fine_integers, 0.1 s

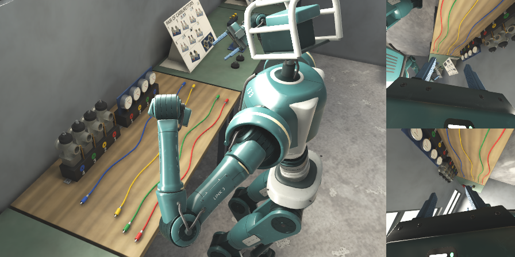R 359 -331 305, 54 72 -44, -77 20 -61, 69. L 310 228 359, 28 -66 -69, 96 20 20, 69. Base. Camera -90 992 1023, 31 -71 -64, -92 -40 1
35905,-33066,30517,-15076,13577,1173,6880,30992,22787,35897,15773,17840,-4338,6879,0,0,0

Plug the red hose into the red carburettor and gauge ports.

36179,-33645,27516,-16343,14126,-68,6630,31629,25622,32157,17222,18452,-3115,6629,-1,0,0
